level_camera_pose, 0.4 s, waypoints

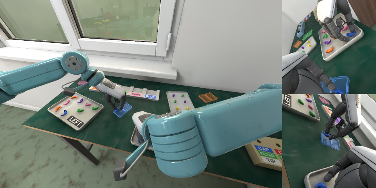R 0 338 156, 0 100 0, -31 0 95, 10, tips 15 29 125, 16 64 125, 6 44 75. L -99 332 276, -1 100 0, -100 -1 6, 1, tips 15 -34 125, 16 -57 126, 6 -44 66. Base. Camera 357, 0 67 74, 100 0 0
R500584289500600500469500595010t500500500i500500500m500500500 L475583319499600500400499506001t500500500i500500500m500500500 B500500500

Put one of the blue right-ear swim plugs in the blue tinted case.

R500584289500600500467500595002t500506500i500497501 L475583319499600500400499506008t500503499i499495499m500499504
